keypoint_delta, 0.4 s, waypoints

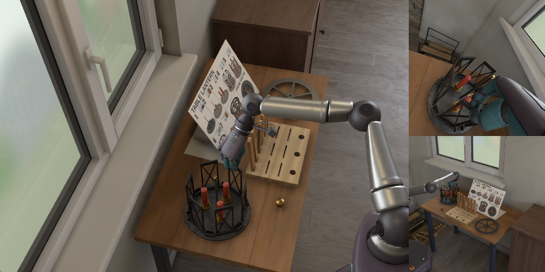R 26 1439 1064, -1 100 1, -66 0 -75, 0, tips 16 37 124, 23 53 125, 8 52 125, -10 43 56, -22 42 51. Base. Camera 1631, -4 77 64, 100 5 0

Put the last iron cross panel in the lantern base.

R500506499497500497503500504t501513495i499495498m498492495r500500500l501499501 B500500500
